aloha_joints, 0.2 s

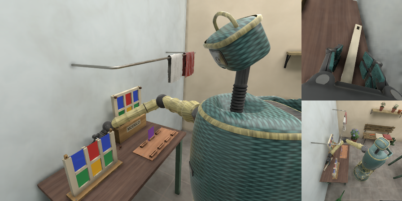R joints 69 71 92 89 105 33 -32, 826 -496 26, 54 40 -74, 60 -80 1, 60. Torso joints 643. Base. Camera 356 521 801, 0 -94 -34, -100 1 -3
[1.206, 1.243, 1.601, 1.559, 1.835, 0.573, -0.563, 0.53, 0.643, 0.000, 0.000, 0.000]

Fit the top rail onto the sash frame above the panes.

[1.208, 1.241, 1.599, 1.558, 1.830, 0.576, -0.557, 0.20, 0.643, 0.000, 0.000, 0.000]
